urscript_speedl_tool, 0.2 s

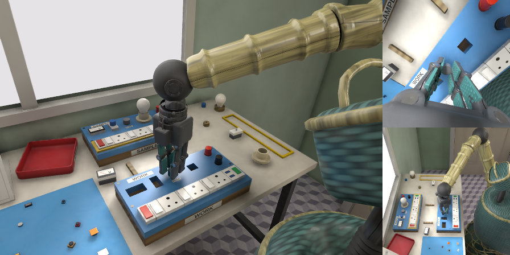R -25 433 520, 0 100 0, 84 0 -54, 20. Camera 509, 3 52 85, 100 -5 0

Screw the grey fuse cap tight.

speedl(in_tool([0.000, 0.002, 0.000, 0.00, -0.01, 0.29]), a=5)
rq_move(228)
